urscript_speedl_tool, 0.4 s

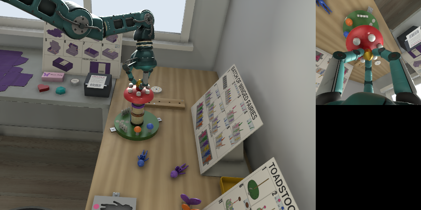R -16 563 936, -8 98 18, -33 -20 92, 22, tips 0 -21 152, 17 10 153, -15 9 152. Base. Camera 785, 6 58 81, 100 -10 0

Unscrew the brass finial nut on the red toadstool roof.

speedl(in_tool([-0.001, 0.001, 0.000, 0.01, 0.38, -2.06]), a=5)
rq_move(243)
set_thumb([0.000, 0.000, 0.000])
set_index([0.000, 0.000, 0.000])
set_middle([0.000, 0.000, 0.000])
set_base([0.000, 0.000, 0.000])
